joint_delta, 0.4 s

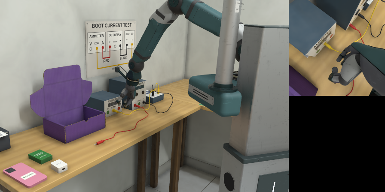R joints -36 56 93 17 92, 520 370 73, -18 61 -77, 56 -58 -59, 11, tips 17 28 106, 18 65 107, 7 43 74. Torso joints 739. Base. Camera -821 677 544, 91 -30 -28, -30 -95 3

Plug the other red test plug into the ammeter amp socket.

R461450613381373501t499499501i500500500m500501499 B500500500
